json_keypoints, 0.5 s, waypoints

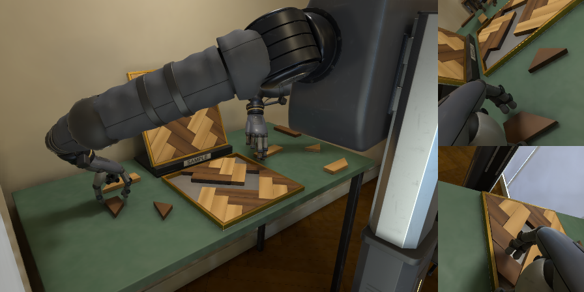R 415 -166 864, 0 0 -100, -75 66 0, 51, tips 15 14 124, 24 79 125, 7 80 126, -10 40 62, -22 40 55. L 537 338 838, 0 0 -100, 8 100 0, 50, tips 15 -14 124, 24 -79 125, 7 -80 125, -10 -40 66, -21 -39 60. Base. Camera -254 657 1339, 67 -63 -39, -68 -73 1
{"right": {"points": [415.1, -165.9, 984.4, 442.1, -189.4, 864.5, 388.8, -142.6, 864.3], "thumb": [14.8, 13.8, 124.3], "index": [24.0, 79.3, 125.3], "middle": [6.6, 80.3, 125.5], "ring": [-10.1, 40.1, 61.8], "little": [-21.9, 40.0, 54.6]}, "left": {"points": [537.5, 337.1, 958.4, 540.0, 372.8, 838.6, 534.6, 302.5, 838.3], "thumb": [14.8, -14.0, 124.5], "index": [23.6, -79.3, 125.4], "middle": [6.5, -79.7, 125.3], "ring": [-9.6, -40.0, 66.1], "little": [-21.4, -38.6, 59.7]}, "base": [0.0, 0.0, 0.000]}

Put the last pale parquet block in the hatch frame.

{"right": {"points": [466.2, -276.2, 971.2, 502.3, -280.1, 851.4, 431.5, -273.1, 850.9], "thumb": [14.9, 13.5, 124.3], "index": [24.0, 79.2, 125.4], "middle": [6.5, 79.5, 125.5], "ring": [-10.1, 40.0, 65.0], "little": [-20.7, 38.9, 59.6]}, "left": {"points": [537.8, 337.0, 958.3, 540.3, 372.8, 838.4, 534.9, 302.2, 838.1], "thumb": [15.0, -13.9, 124.5], "index": [23.6, -79.5, 125.4], "ring": [-9.7, -39.9, 66.0], "little": [-21.2, -38.6, 59.8]}, "base": [0.1, 0.0, 0.000]}
